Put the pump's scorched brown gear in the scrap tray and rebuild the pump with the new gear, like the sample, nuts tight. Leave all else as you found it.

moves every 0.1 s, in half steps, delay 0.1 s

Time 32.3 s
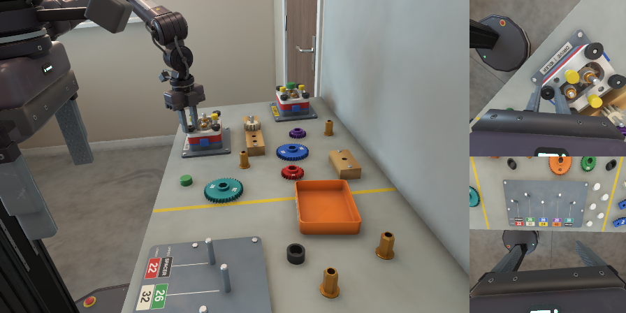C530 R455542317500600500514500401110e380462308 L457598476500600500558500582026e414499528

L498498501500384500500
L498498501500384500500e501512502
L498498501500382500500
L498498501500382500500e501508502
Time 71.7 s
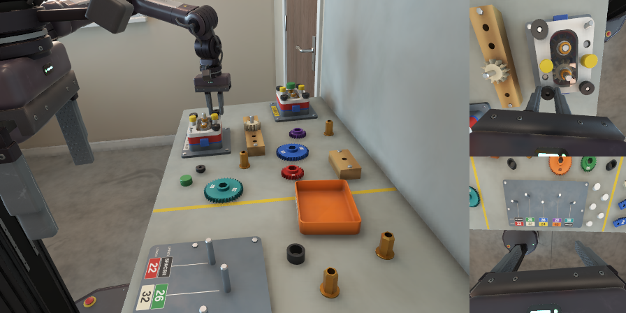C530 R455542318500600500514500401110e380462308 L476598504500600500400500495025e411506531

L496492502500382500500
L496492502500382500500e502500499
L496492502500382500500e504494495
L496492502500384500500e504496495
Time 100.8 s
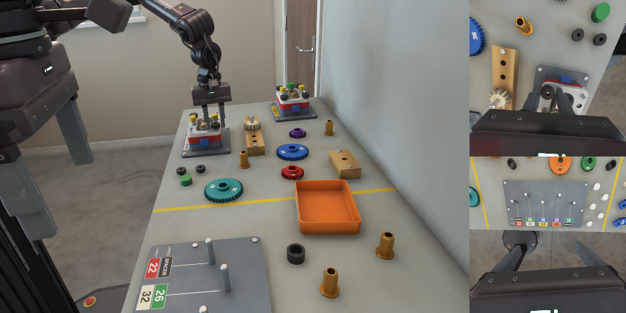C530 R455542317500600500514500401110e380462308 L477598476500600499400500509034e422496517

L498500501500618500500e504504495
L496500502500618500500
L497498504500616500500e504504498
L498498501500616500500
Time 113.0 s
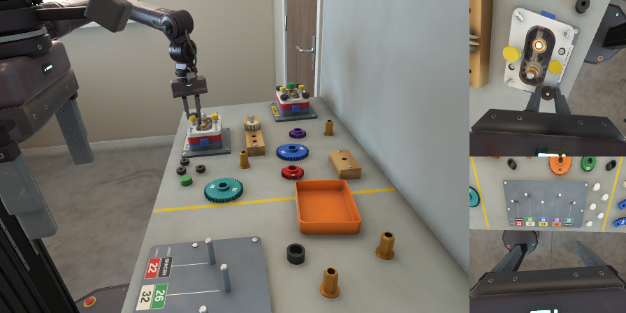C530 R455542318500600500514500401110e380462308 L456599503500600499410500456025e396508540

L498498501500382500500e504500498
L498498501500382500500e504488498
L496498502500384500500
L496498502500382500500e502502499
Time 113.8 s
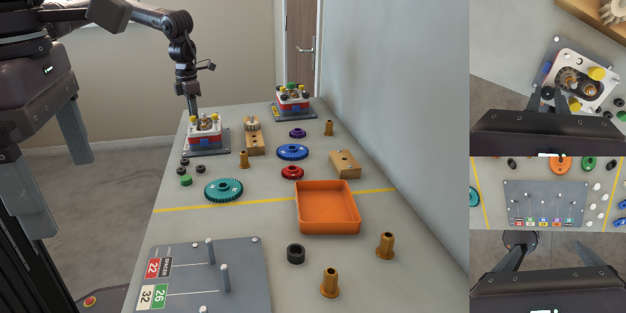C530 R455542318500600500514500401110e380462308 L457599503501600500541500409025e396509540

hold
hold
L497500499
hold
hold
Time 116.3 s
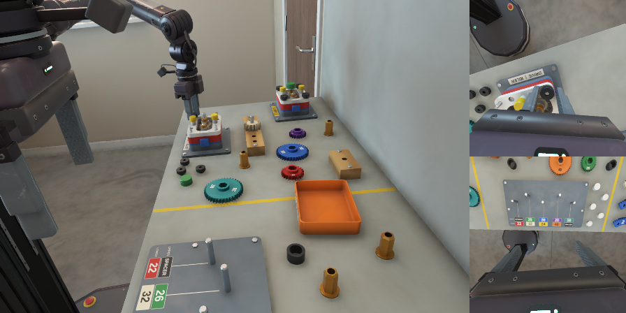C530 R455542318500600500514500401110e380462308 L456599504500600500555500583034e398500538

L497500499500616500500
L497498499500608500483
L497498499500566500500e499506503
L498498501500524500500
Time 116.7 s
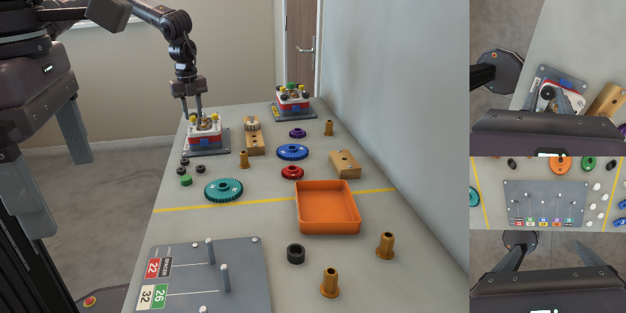C530 R455542318500600500514500401110e380462308 L456599503500600501597500526031e398500538

hold
hold
hold
L496500502500490500500
L496500502500450500500
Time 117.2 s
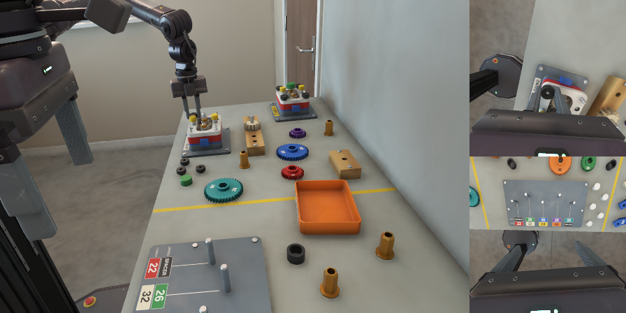C530 R455542317500600500514500401110e380462308 L456599503500600500597500525025e398500538

L496500502500406500500
L496500502500386500500e503508501
L496500502500382500500
L496500502500382500500
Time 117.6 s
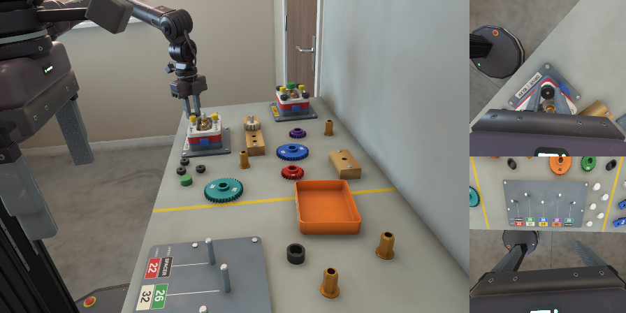C530 R455542317500600500514500401110e380462308 L456599503500600500558500581025e398503539

L496500502500382500500
L496500502500382500500e501510502
L496500500500382500500
L496500500500382500500
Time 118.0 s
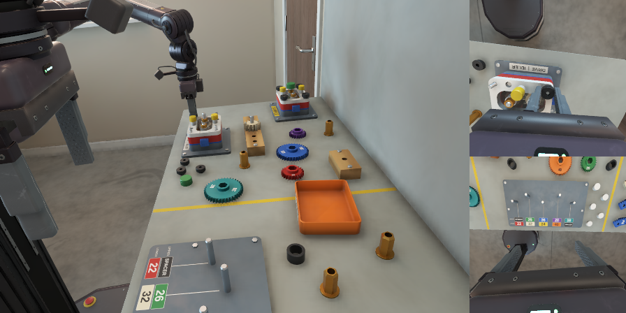C530 R455542318500600500514500401110e380462308 L456599503500600500472500596025e397506540

L496500500500382500500e504504498
L496500500500384500500
L497500499500384500500
L497500499500382500500
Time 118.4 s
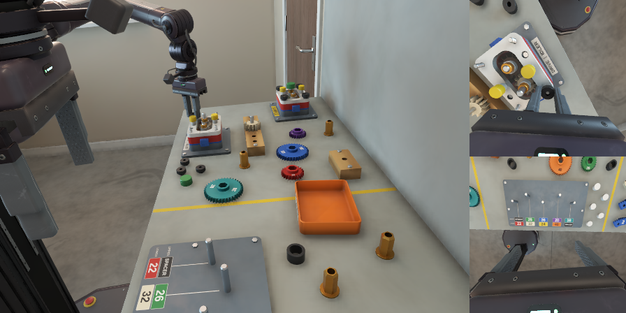C530 R455542318500600500514500401110e380462308 L456599504499600500404500528025e397507540

L497500499499382498500e500498500
L497500499499382498500e504490495
L497500499500382500500
L497500499500382500500
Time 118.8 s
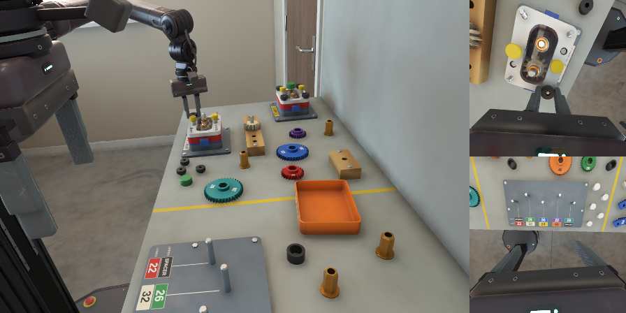C530 R455542318500600500514500401110e380462308 L456599503500600500413500451025e396507540

L498500501500382500500e505502497
L498500501500382500500e504492498
L498500501500382500500
L498500501500382500500e504502498
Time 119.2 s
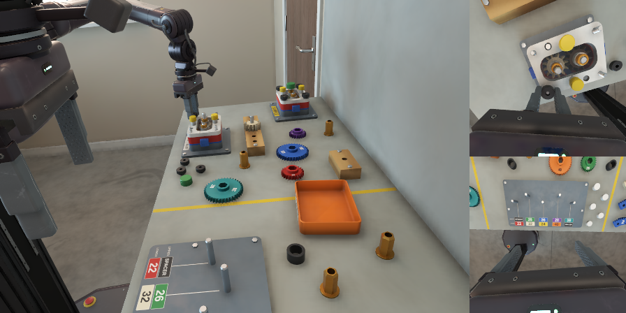C530 R455542317500600500514500401110e380462308 L456599503500600500484500401025e396508540

L498500501500392500510
L498500501502432499509
hold
L498500501500496500500
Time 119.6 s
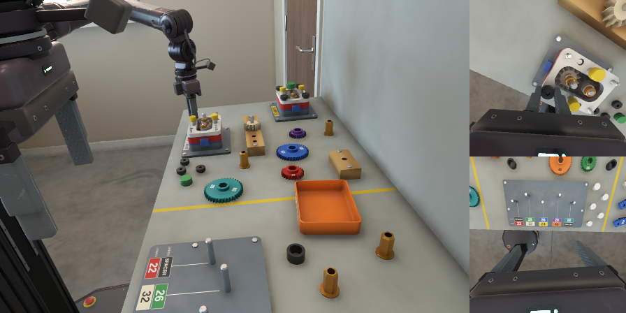C530 R455542318500600500514500401110e380462308 L456599503501600500546500411025e396509540

hold
hold
hold
hold
L498498501500550500500
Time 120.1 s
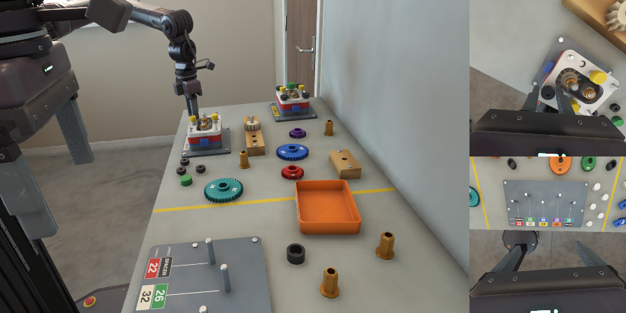C530 R455542318500600500514500401110e380463308 L456599503500600500546500411034e396509540

L498498501500600500500e504492498
L498500501500616500500
L499500498500618500500e505488497
L497500499500618500500
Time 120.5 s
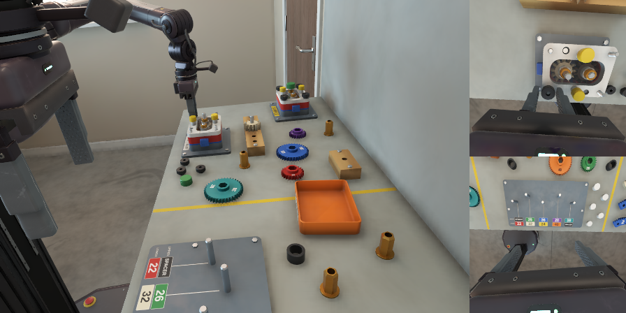C530 R455542318500600500514500401110e380462308 L456599504500600500477500403034e397507540

L498498501500618500500
L497498499500618500500e506484494
L497498499499618498500
L498498501499616498500
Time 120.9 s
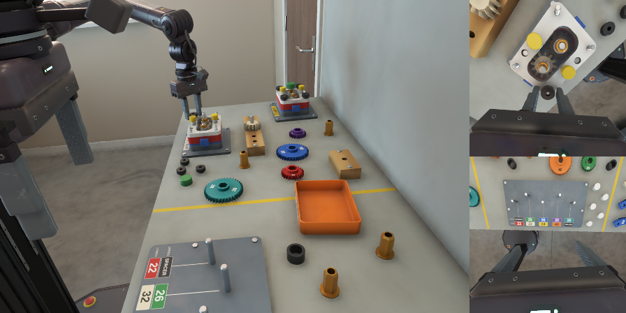C530 R455542318500600500514500401110e380463308 L456599503500600500409500458034e397504540

L496500502500616500500
L498500501502618499500e510484493
L499498498502618499500
L497498499500616500500
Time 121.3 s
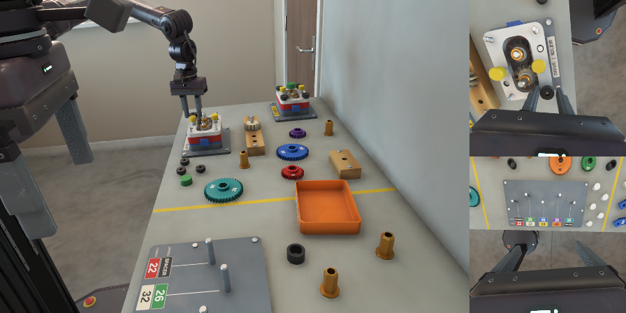C530 R455542318500600500514500401110e380462308 L456599504500600500410500545034e398502539

L498498501500618500500e504490495
L498498501500618500500
L497500499500618500500
L498498501500616500500
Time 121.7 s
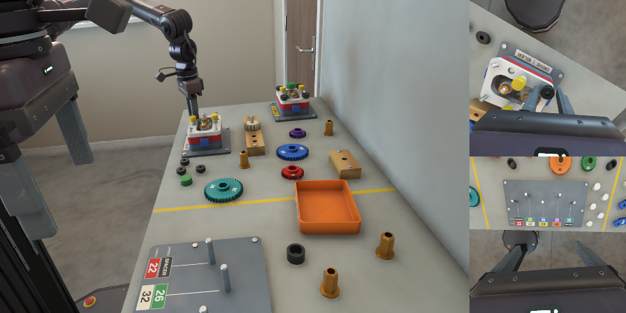C530 R455542318500600500514500401110e380462308 L456599503500600500490500600034e398500538

L498498501500618500500
L497500499500618500500e501508502
L497500499500618500500
L496500502500618500500
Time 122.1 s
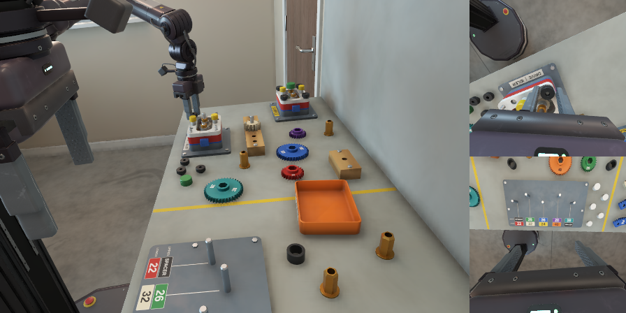C530 R455542318500600500514500401110e380462308 L456599503500600501572500570034e398500538

L498498501500608500483
L497498499500566500500
L500498500500524500500
L498498501
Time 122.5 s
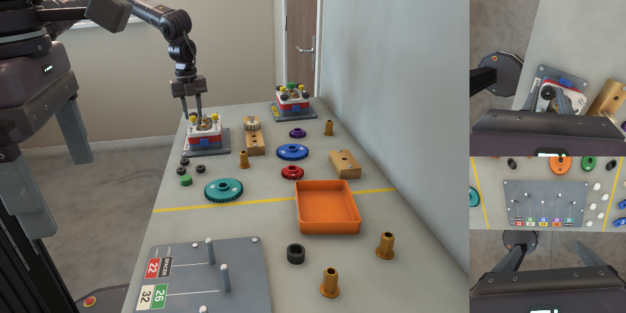C530 R455542318500600500514500401110e380462308 L456599503500600501597500524034e398499538

hold
hold
hold
hold
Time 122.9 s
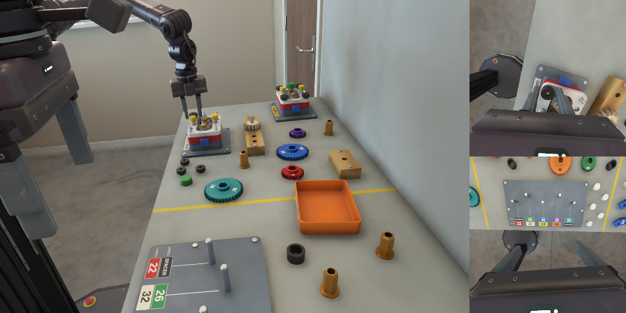C530 R455542318500600500514500401110e380462308 L456599503500600501597500524026e398499538

hold
hold
L498500501500492500500
L498500501500450500500
L497500499500404500500
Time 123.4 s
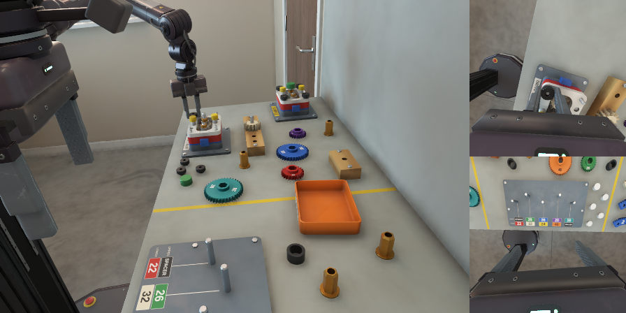C530 R455542318500600500514500401110e380462308 L456599503500600501595500531026e398500538

L498500501500386500500
L498500501499384498500
L498500501499382498500
L498500501500382500500e501510502
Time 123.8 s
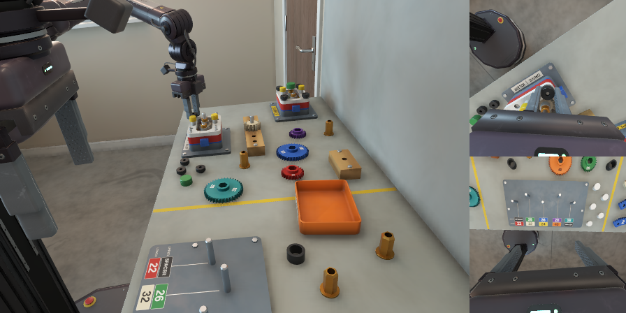C530 R455542318500600500514500401110e380462308 L456599503500600500538500592026e397504539

L498500501500384500500
L498500501500382500500
L498500501500382500500e501508502
L498500501500382500500
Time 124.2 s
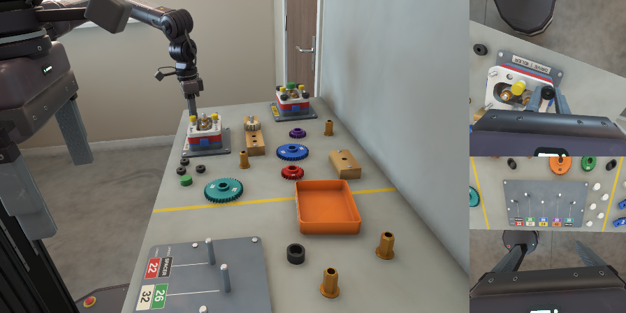C530 R455542317500600500514500401110e380462308 L456599503499600500452500587026e397506540

L498500501500382500500
L498500501500384500500
L498500501500382500500e502504499
L498500501500382500500e502494499
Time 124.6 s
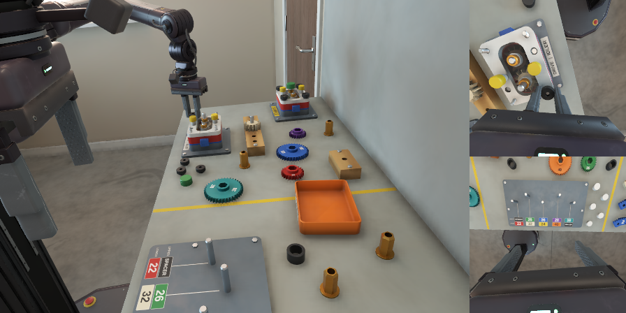C530 R455542317500600500514500401110e380462308 L456599503500600499401500517026e396508540

L498498501500382500500e502494499
L496498502500382500500
L496498502500382500500e502504499
L496498502500382500500
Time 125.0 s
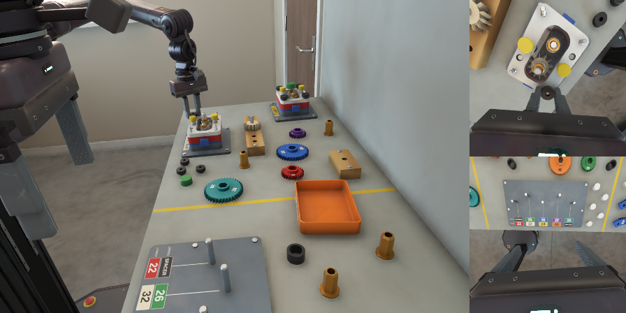C530 R455542318500600500514500401110e380462308 L456598503500600499426500433026e396508540

L496498502500382500500e508492494
L496498502500384500500
L496498502500384500500
L496498502500390500510e507504496
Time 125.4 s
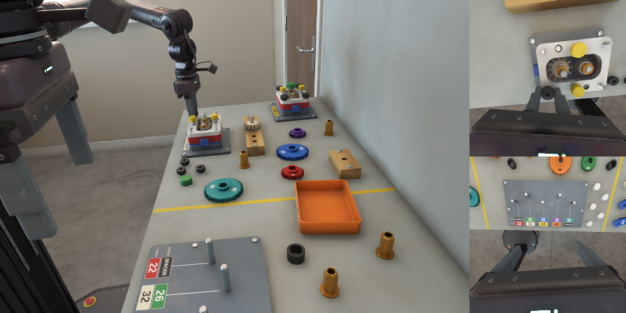C530 R455542317500600500514500401110e380463308 L456598503501600500506500400026e396508540

L496500502500432500508
L496500502500476500500
hold
hold
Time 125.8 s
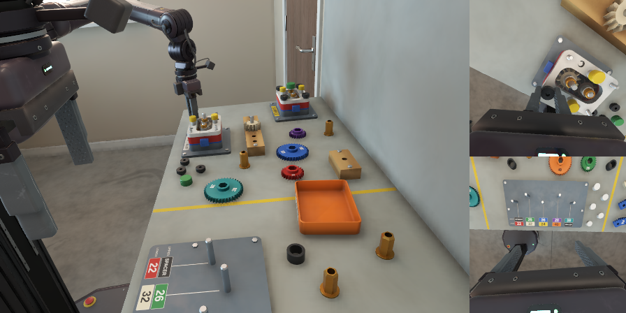C530 R455542317500600500514500401110e380462308 L456599504500600500547500411035e396508540

L499498498
L499498498
hold
hold
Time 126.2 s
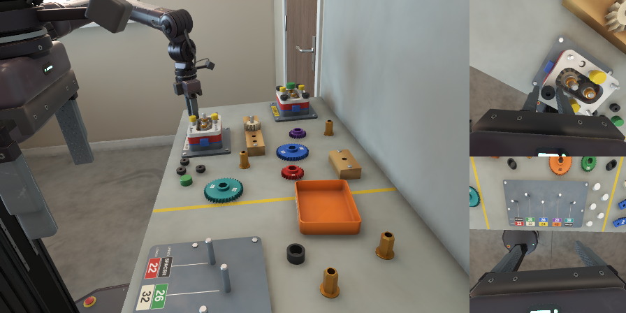C530 R455542318500600500514500401110e380462308 L456599503500600500546500411034e396508540

L498498501500550500500
L498498501500600500500
L498498501500616500500e508488494
L497500499500618500500
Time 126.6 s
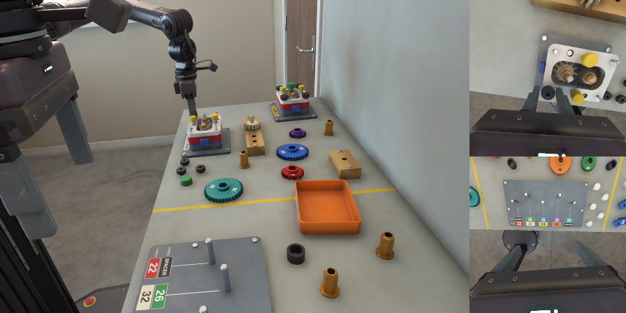C530 R455542318500600500514500401110e380463308 L456598504500600500477500403034e396507540

L497498499500618500500
L497498499500618500500e505490497
L498498501500618500500
L498500501500618500500e508484494
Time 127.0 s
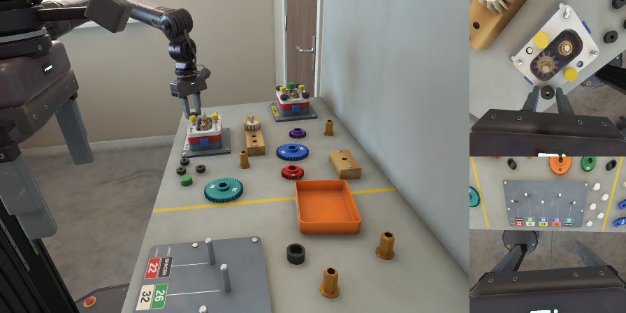C530 R455542318500600500514500401110e380462308 L456598504500600500410500457034e397505540

L497500499500618500500
L497498499500618500500
L498498501499616498500
L498498501499616498500e503486496
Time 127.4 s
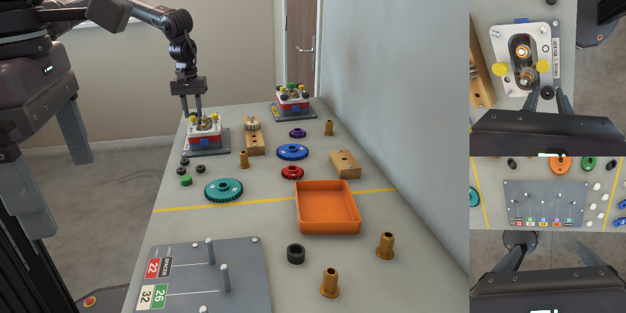C530 R455542318500600500514500401110e380462308 L456598503500600500406500534034e397503539

L498500501500618500500
L498498501502618499500
L497500499500618500500
L497500499500618500500
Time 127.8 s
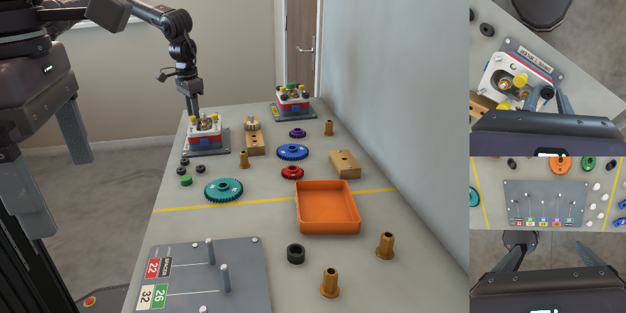C530 R455542318500600500514500401110e380462308 L456599503499600500479500598034e398500538

L498498501500616500500
L496498502500616500500
L497498499500618500500e501508502
L499498498500618500500
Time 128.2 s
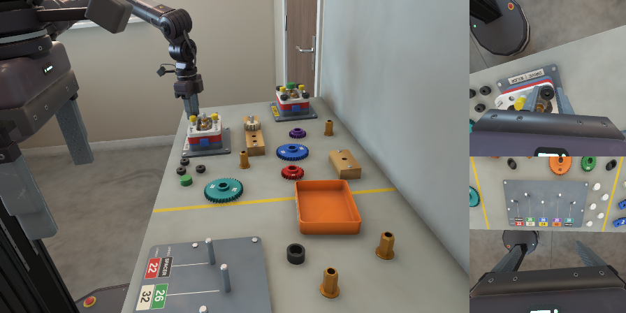C530 R455542318500600500514500401110e380462308 L456598503500600501555500584034e398500538

L496500502500616500500
L498498501500618500500e502500499
L498500501500618500500
L498500501500608500483
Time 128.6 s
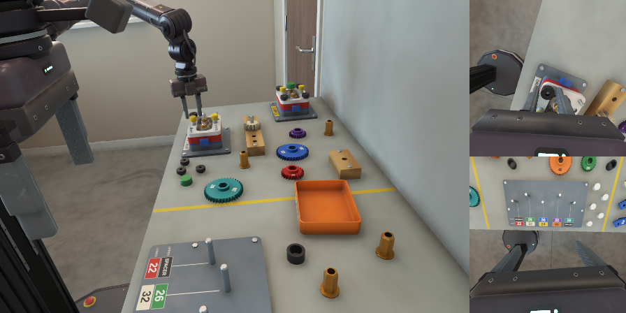C530 R455542318500600500514500401110e380462308 L456599503500600501600500510034e398500538

L498498501500568500500
hold
hold
L497498499500492500500
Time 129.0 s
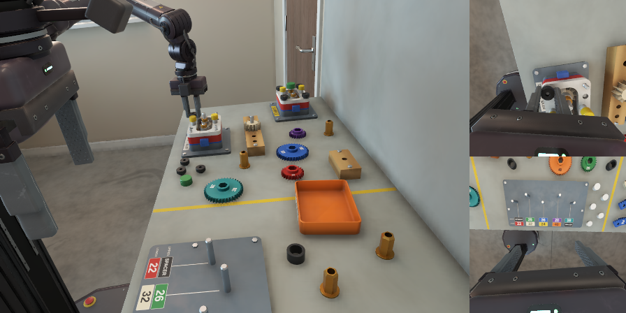C530 R455542318500600500514500401110e380462308 L456598504500600501598500480025e398499538

L497498499500450500500
L497498499500406500500
L497498499500386500500
L497498499500382500500e503508501
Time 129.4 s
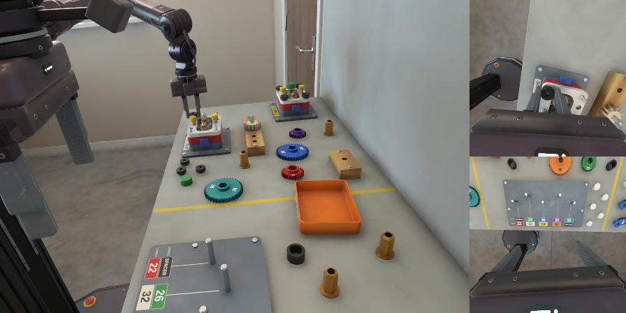C530 R455542318500600500514500401110e380462308 L456598504500600501592500538025e398502539

L497498499500382500500
L498498501500382500500
L498498501499384498500
L498498501499382498500e502506499
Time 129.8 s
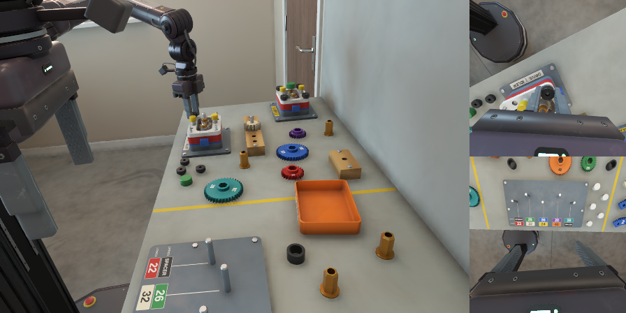C530 R455542318500600500514500401110e380462308 L456598503500600500528500596025e397505539

L498498501500382500500
L498498501500382500500
L498498501500382500500
L498498501500382500500
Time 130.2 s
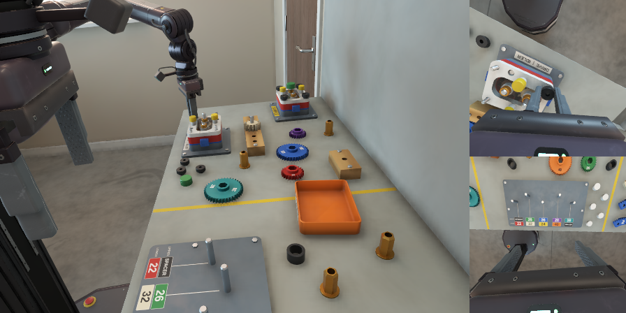C530 R455542318500600500514500401110e380462308 L456598503499600500442500582025e397507540

L498498501500382500500e504502498
L498498501500382500500
L499498503502382499500e504494498
L499498503500382500500
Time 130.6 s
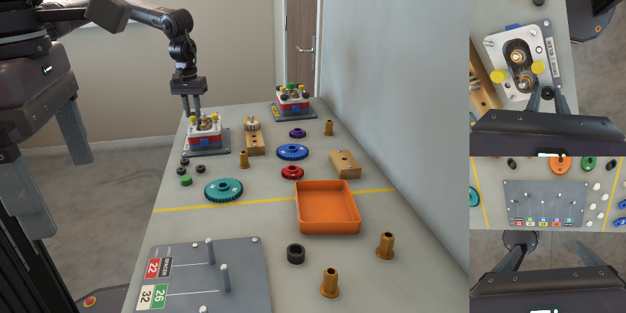C530 R455542317500600500514500401110e380462308 L456598503500600500400500505025e397507540

L496498502500384500500e502502499
L496498502502382499500
L496498502500382500500e506492494
L496498502500382500500
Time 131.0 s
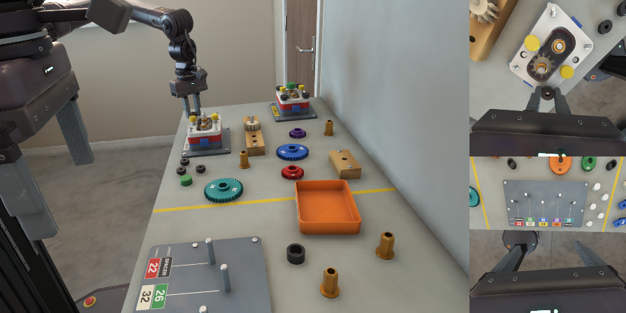C530 R455542318500600500514500401110e380463308 L457598503500600499442500418025e396507540

L496498502500382500500
L496498502500382500500e505504497
L496498502500384500500
L496498502500390500500
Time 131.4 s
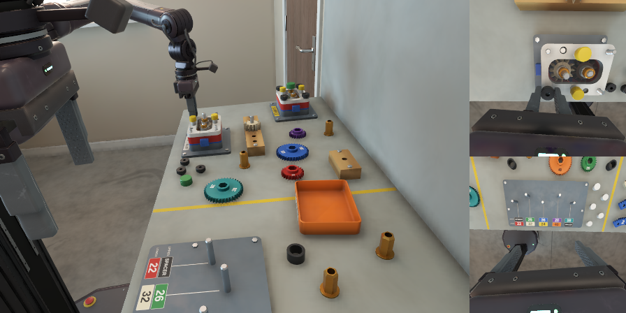C530 R455542318500600500514500401110e380463308 L457598503501600500517500401025e396508540

L496498500500432500500
L496498500500476500500
hold
hold
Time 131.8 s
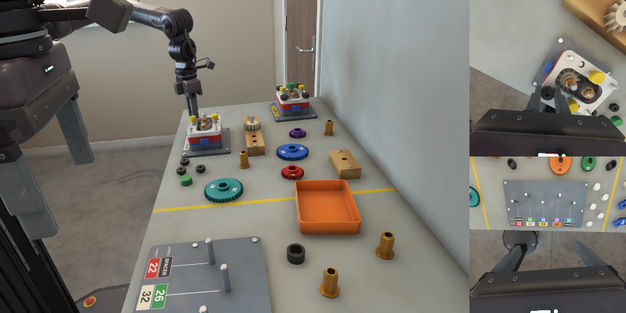C530 R455542318500600500514500401110e380463308 L457598503501600500547500412025e396509541

L496498500500502500510
L496498500500502500509
hold
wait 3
L500500500500510500500
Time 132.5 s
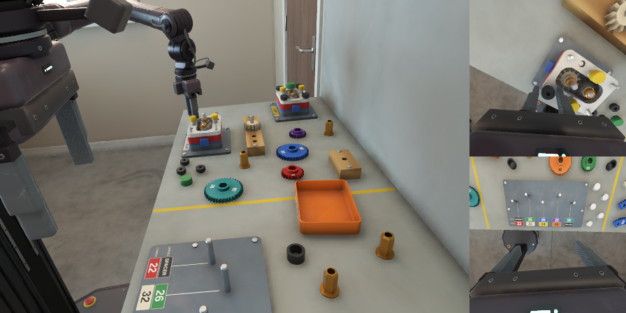C530 R455542318500600500514500401110e380463308 L456598504501600500546500411034e396509541

L500500500500550500500e507490496
L499500498500594500500
L497498499500614500500
L498498501500618500500
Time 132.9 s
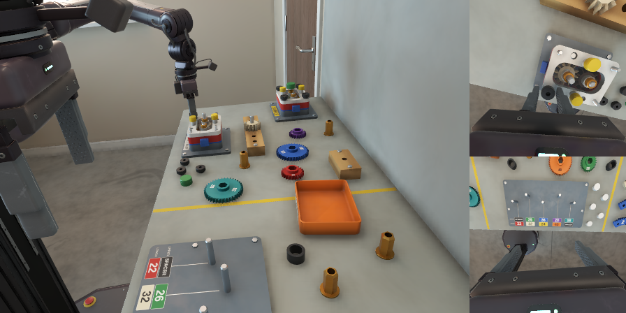C530 R455542318500600500514500401110e380462308 L456598503500600500499500400034e396508540

L498498501500618500500e508486494
L498498501500618500500
L497498499500616500500
L497500499500616500500
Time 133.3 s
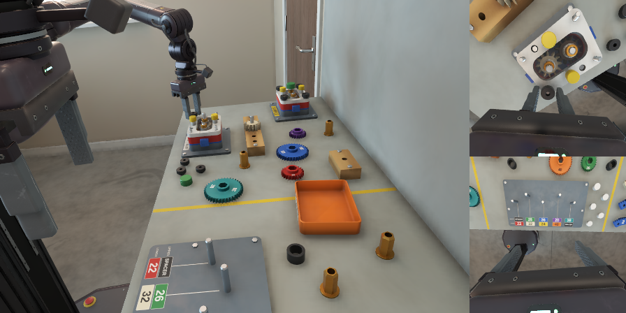C530 R455542318500600500514500401110e380463308 L456598503500600500415500448034e397506540

L498500501500618500500e508484494
L498498501499618498500
L497498499499618498500
L496498500500618500500
